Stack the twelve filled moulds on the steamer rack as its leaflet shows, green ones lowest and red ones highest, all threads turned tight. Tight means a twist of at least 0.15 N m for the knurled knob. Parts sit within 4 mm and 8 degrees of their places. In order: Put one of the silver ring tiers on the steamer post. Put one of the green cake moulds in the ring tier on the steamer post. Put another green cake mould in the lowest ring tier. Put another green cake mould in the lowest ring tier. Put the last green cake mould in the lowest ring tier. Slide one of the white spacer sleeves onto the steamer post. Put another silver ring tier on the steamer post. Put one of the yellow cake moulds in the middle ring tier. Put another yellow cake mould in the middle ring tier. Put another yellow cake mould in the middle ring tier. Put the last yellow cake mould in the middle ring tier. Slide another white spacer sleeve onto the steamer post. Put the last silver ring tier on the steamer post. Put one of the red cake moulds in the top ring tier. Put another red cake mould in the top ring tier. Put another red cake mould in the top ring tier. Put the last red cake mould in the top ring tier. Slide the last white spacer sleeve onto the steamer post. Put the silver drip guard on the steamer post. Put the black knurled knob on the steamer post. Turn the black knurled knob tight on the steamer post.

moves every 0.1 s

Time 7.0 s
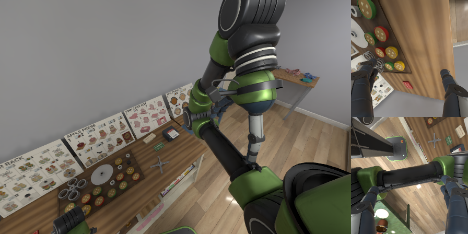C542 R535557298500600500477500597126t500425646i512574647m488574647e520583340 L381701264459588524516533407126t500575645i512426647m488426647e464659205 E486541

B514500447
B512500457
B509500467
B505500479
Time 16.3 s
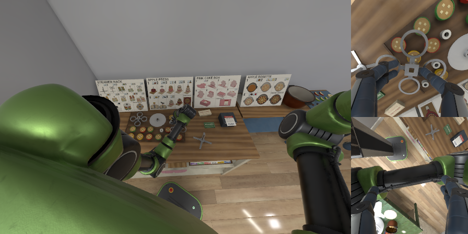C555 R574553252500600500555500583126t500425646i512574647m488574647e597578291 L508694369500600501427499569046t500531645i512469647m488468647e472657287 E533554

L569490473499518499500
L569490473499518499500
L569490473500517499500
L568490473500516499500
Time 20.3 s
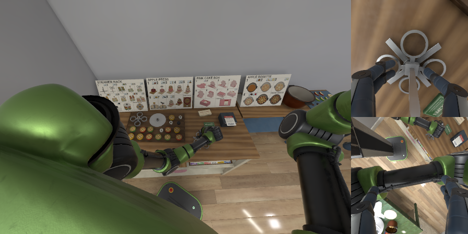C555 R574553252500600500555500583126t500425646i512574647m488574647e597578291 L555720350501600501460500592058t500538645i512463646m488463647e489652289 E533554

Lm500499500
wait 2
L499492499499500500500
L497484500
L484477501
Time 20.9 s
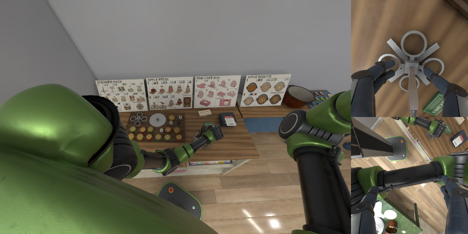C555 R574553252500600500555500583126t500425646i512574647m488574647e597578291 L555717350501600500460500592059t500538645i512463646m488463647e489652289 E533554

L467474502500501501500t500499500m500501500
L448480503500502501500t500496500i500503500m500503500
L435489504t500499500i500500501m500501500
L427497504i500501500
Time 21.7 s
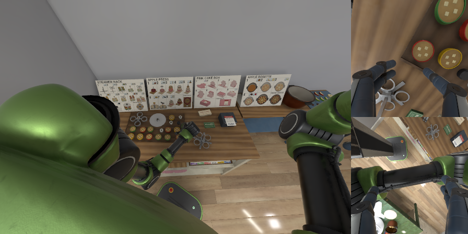C555 R574553252500600500555500583126t500425646i512574647m488574647e597578291 L515712354500600499461501592056t500537645i512464647m488464647e464659275 E533554

L426501505500496500500
L428501504501495501500
L433501503501495501500
L446500502501495501500
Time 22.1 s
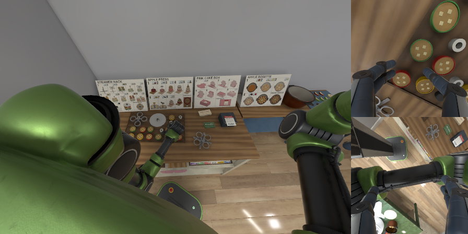C555 R574553252500600500555500583126t500425646i512574647m488574647e598578291 L492712356501600499456501590056t500537645i512464646m488464647e457659266 E533554

L461500502
L478500501
hold
hold
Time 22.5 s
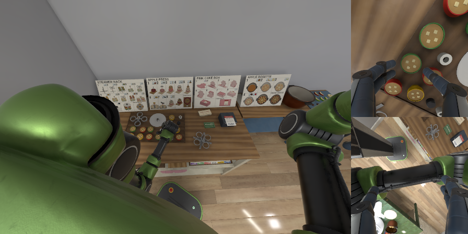C555 R574553252500600500555500583126t500425646i512574647m488574647e597578291 L484713356500600500454500589056t500537645i512464646m488464647e456659262 E533554

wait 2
L498502500500499500500
L496506500500498500500
L496513501
L497518500
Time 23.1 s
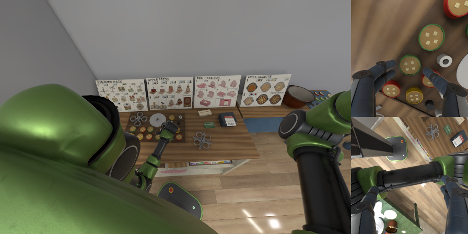C555 R574553252500600500555500583126t500425646i512574647m488574647e598578291 L484714356500600500453500588056t500537645i512464646m488464647e456659262 E533554

L498518500
L499514499
L499508499
hold
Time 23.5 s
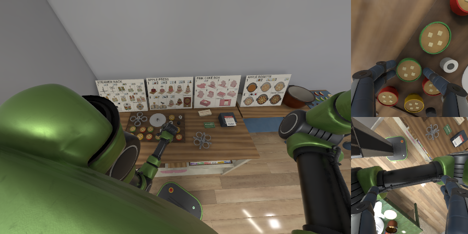C555 R574553252500600500555500583126t500425646i512574647m488574647e597578291 L483719357500600500453500588056t500537645i512464646m488464647e456659263 E533554

hold
Lt500496500i500504500m500504500
Lt500492500i500507500m500507500
Lt500496500i500503500m500503500
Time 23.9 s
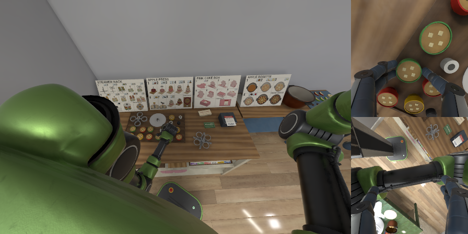C555 R574553252500600500555500583126t500425646i512574647m488574647e597578291 L483720357500600500453500588047t500532645i512468647m488468647e456659263 E533554

Lt500498500i500502500m500503500
Li500505500m500501500
hold
Li500501500
Lt500494499i500502499m500504499
Lt500488497i500506498m500508498
Lt500486496i500510498m500510498
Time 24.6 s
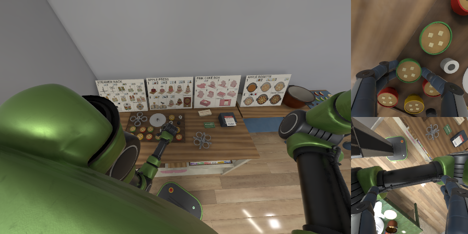C555 R574553252500600500555500583126t500425646i512574647m488574647e597578291 L483720357500600500453500588044t500530645i512470646m488469646e456659262 E533554

L500498499m500510498
L500492499t500488497i500511498m500511498
L502485499
L514474497500504500500
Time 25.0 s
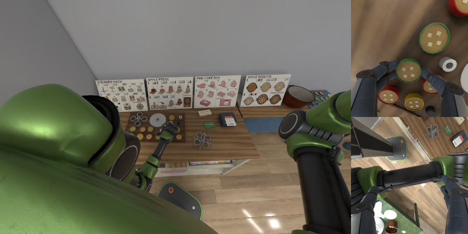C555 R574553252500600500555500583126t500425646i512574647m488574647e597578291 L484717356500600500453500588043t500530645i512470646m488469646e456659262 E533554

L528466494500509500500
L544465490500514500500
L556469487500518500500
L563473485500520500500
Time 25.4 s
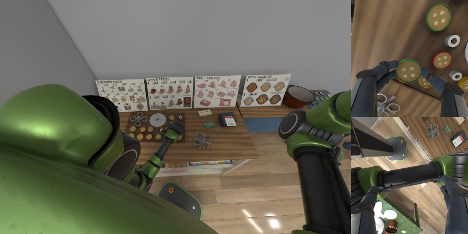C555 R574553252500600500555500583126t500425646i512574647m488574647e598578291 L498707354499600500467500594043t500530645i512470646m488469646e456659265 E533554

L566475485500520499500
L567475485500519499500
L567475485499519499500
L567475485499518499500
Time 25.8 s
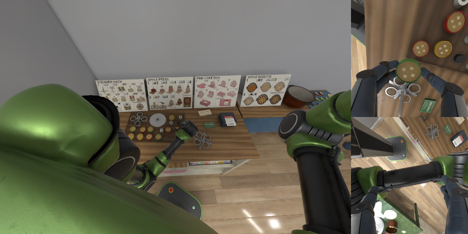C555 R574553252500600500555500583126t500425646i512574647m488574647e597578291 L519699349499600500488500599043t500530645i512470646m488469646e460659271 E533554

L567476485499517499500
L566476485500516499500
L567478485500516499500
L568484485500515499500
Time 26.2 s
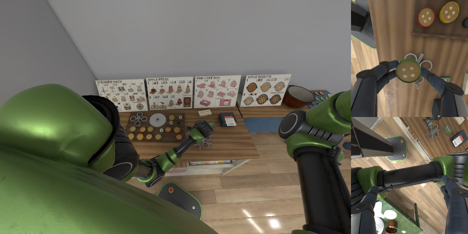C555 R574553252500600500555500583126t500425646i512574647m488574647e597578291 L541692344500600500506500600043t500530645i512470646m488469646e470658278 E533554

L566494485500514500500
L555515488500511500500
L541536490500508499500
L523553494
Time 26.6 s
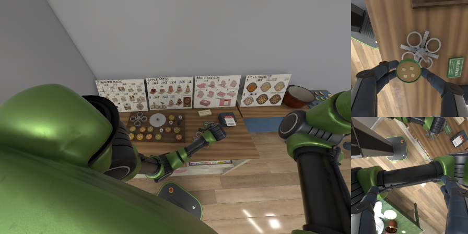C555 R574553252500600500555500583126t500425646i512574647m488574647e597578291 L558697340499600500519500598043t500530645i512470646m488469646e480656282 E533554

L510558497
L502550498
L499536499
L498521499500500500500
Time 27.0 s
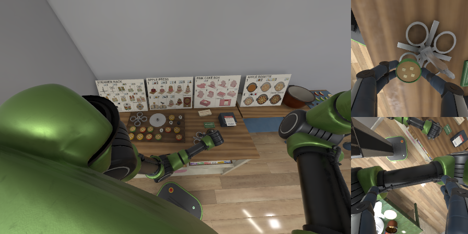C555 R574553252500600500555500583126t500425646i512574647m488574647e597578291 L561713340500600500520500598043t500530645i512470646m488469646e481656282 E533554

hold
hold
hold
hold
L499503500
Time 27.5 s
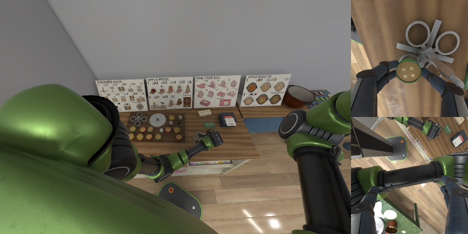C555 R574553252500600500555500583126t500425646i512574647m488574647e597578291 L560714340499600500520500598043t500530645i512470646m488469646e480656282 E533554

L499507500
L498512500
L498515500
L499514499
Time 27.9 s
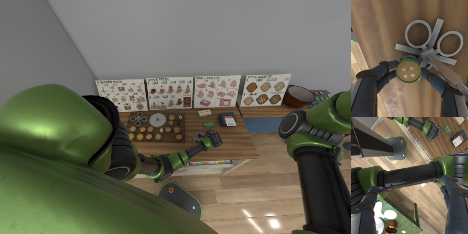C555 R574553252500600500555500583126t500425646i512574647m488574647e597578291 L560718340499600500520500598043t500530645i512470646m488469646e481656282 E533554

L499511499t500491498i500509498m500509498
L499506499t500497500i500503500m500503500
Lt500501500i500499500m500499500
Lt500502500i500498500m500498500
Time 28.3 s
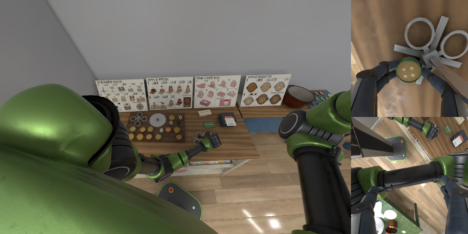C555 R574553252500600500555500583126t500425646i512574647m488574647e597578291 L560721340500600500520500598045t500531645i512469647m488469647e481656282 E533554

Lt500503500i500497500m500497500
Li500497500
hold
Lt500501500
Lt500501500
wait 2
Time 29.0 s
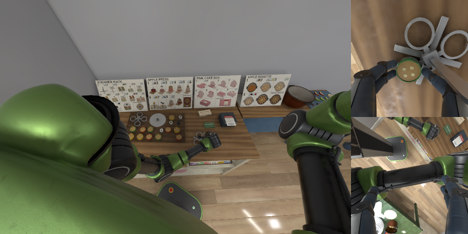C555 R574553252500600500555500583126t500425646i512574647m488574647e597578291 L560721340500600500520500598051t500534645i512466647m488466647e481656282 E533554

L500492500
L500483500
L500465500
L498450499t500501500
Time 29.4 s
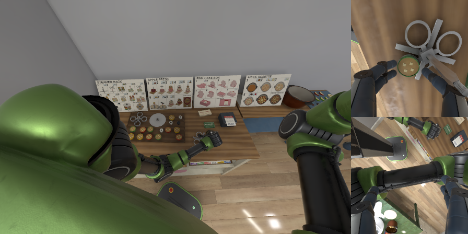C555 R574553252500600500555500583126t500425646i512574647m488574647e597578291 L560714340500600500520500598051t500534645i512466647m488466647e480656282 E533554

L496437500500500499500
L489434501500499499500
L472444504500496500500
L453459506500493500500t500502501i500498500m500498500
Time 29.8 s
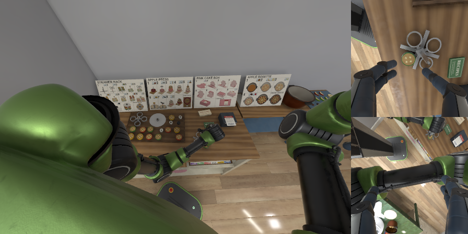C555 R574553252500600500555500583126t500425646i512574647m488574647e597578291 L555695341501600500517499598052t500535645i512466647m488466647e479656281 E533554

L438479509500490501500
L430494511499489501500
L428506511500487501500t500501500
L428513511500486500500
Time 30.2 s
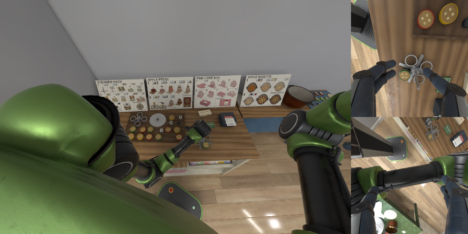C555 R574553252500600500555500583126t500425646i512574647m488574647e597578291 L534692345501600500504500600056t500537646i512464647m488464647e468658277 E533554

L429517511500485500500
L429519511500484500500
L429520510500483501500
L429521510500483501500
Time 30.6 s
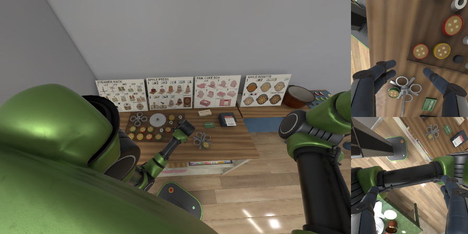C555 R574553252500600500555500583126t500425646i512574647m488574647e597578291 L511699349501600499486501599056t500537646i512464647m488464647e458659268 E533554

L429521510501482501500
L429520511501481501500
L429520511501480501500
L430520511500479501500
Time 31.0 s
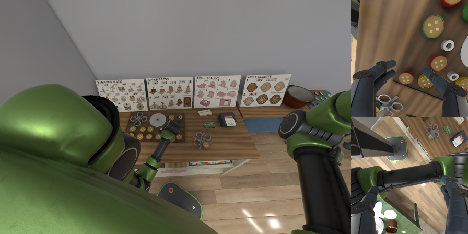C555 R574553252500600500555500583126t500425646i512574647m488574647e598578291 L488705353501600500466500594056t500537646i512464647m488464647e454658261 E533554

L432520510500479501500
L437518510501480501500
L449514507501484501500
L463510505501489501500
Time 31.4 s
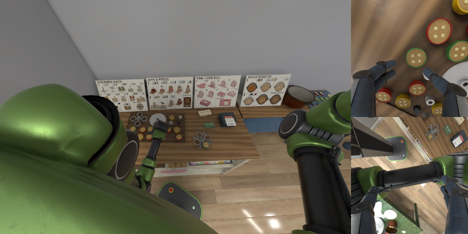C555 R574553252500600500555500583126t500425646i512574647m488574647e598578291 L468711356501600500447501585056t500537646i512464647m488464647e456658257 E533554

L479506502
L490503501
hold
hold
hold
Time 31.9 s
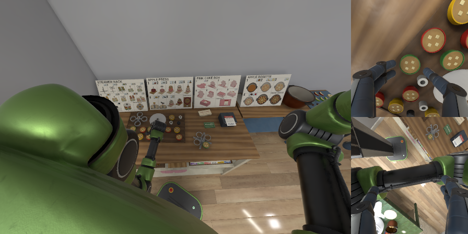C555 R574553252500600500555500583126t500425646i512574647m488574647e598578291 L465712357500600500444500583056t500537646i512464647m488464647e457658257 E533554

L499503500500499500500
L499507500
L499513500
L499517500
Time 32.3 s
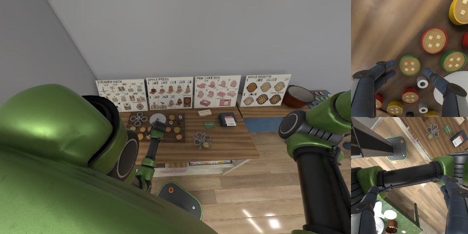C555 R574553252500600500555500583126t500425646i512574647m488574647e598578291 L465715357500600500443500582056t500537646i512464647m488464647e457658258 E533554

L499517500
L499514500
hold
L500503500500500500500
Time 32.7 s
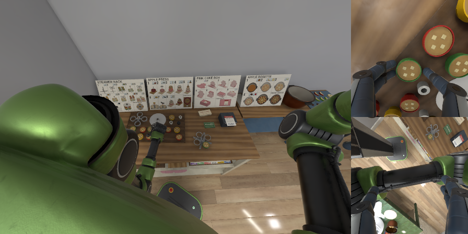C555 R574553252500600500555500583126t500425646i512574647m488574647e598578291 L464720357500600500443500582056t500537646i512464647m488464647e457658258 E533554

hold
L500500499t500496500i500504500m500504500
Lt500492500i500507500m500507500
Lt500496499i500503499m500503499
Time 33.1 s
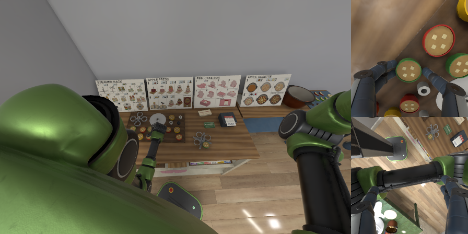C555 R574553252500600500555500583126t500425646i512574647m488574647e598578291 L464720357500600500443500582053t500535646i512466647m488466647e457658258 E533554

Lt500497500i500503500m500503500
Li500505500m500505500
Lt500500501m500504500
Lt500497500i500501500m500501500
Lt500491498i500503499m500503499
Lt500485496i500507498m500507498
Lt500486496i500509498m500509498
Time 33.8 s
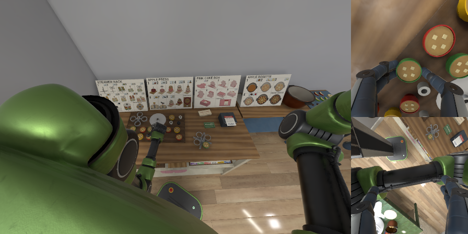C555 R574553252500600500555500583126t500425646i512574647m488574647e598578291 L464720357500600500443500582044t500530645i512470647m488470646e457658258 E533554

L500498499t500487497i500511498m500511498
L500492499
L502485499
L514475499500501500500
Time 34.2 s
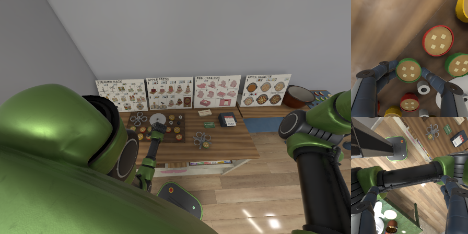C555 R574553252500600500555500583126t500425646i512574647m488574647e598578291 L465718357500600500443500582043t500530645i512470647m488470646e457658258 E533554

L529468500500503500500
L546469500500504500500
L558473500500505500500
L566478499500505500500
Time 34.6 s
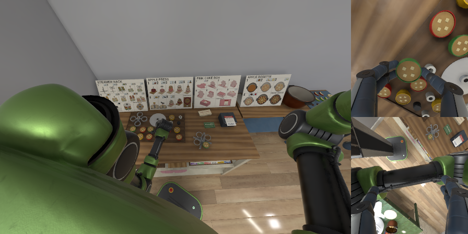C555 R574553252500600500555500583126t500425646i512574647m488574647e598578291 L477709357500600500446500584043t500530645i512470647m488470646e456659261 E533554

L569479499500505500500
L569480499
L569480499499503499500
L569481499
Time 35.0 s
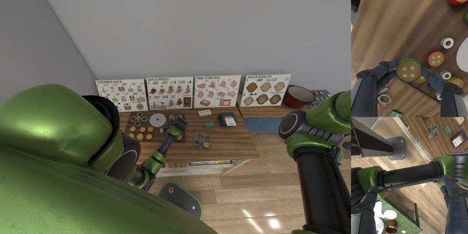C555 R574553252500600500555500583126t500425646i512574647m488574647e597578291 L496703357499600501450499587043t500530645i512470647m488470646e460659271 E533554

L570480499
L570480499
L569480499
L569480499500499500500
